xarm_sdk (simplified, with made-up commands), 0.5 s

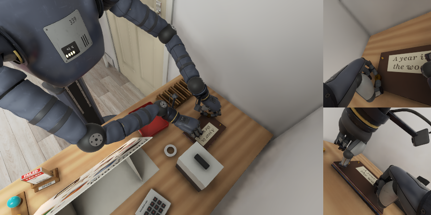R 572 122 21, 52 5 -85, 85 6 52, 0, tips 21 44 80, 17 51 125, 6 44 75, -10 40 66, -22 39 60. L 584 249 15, 0 1 -100, -94 -33 0, 7, tips 18 -31 106, 18 -63 108, 6 -44 63, -10 -42 56, -22 -41 51. Base. Camera 575 -278 743, -25 51 -82, 87 49 3
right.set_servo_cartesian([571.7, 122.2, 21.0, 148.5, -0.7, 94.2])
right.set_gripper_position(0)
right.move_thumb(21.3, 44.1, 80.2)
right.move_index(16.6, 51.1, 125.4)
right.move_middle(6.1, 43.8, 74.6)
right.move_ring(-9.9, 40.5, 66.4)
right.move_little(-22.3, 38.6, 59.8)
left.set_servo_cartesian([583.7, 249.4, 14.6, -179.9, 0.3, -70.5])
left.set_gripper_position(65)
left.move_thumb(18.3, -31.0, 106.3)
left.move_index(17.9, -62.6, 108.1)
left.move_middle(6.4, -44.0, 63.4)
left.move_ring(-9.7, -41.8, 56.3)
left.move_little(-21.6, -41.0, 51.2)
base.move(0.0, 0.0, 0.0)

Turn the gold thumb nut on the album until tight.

right.set_servo_cartesian([572.5, 117.6, 3.5, 150.0, -0.1, 94.0])
right.move_thumb(21.2, 44.6, 80.1)
right.move_index(16.7, 46.9, 123.3)
right.move_middle(6.4, 43.8, 74.3)
right.move_ring(-9.9, 40.1, 66.4)
right.move_little(-22.3, 38.6, 59.7)
left.set_servo_cartesian([586.0, 247.8, 10.0, -180.4, -0.1, -118.4])
left.set_gripper_position(0)
left.move_thumb(19.5, -49.4, 95.9)
left.move_index(21.7, -43.0, 96.0)
left.move_middle(6.4, -43.9, 63.4)
left.move_ring(-10.2, -42.9, 55.6)
left.move_little(-21.2, -41.1, 51.1)
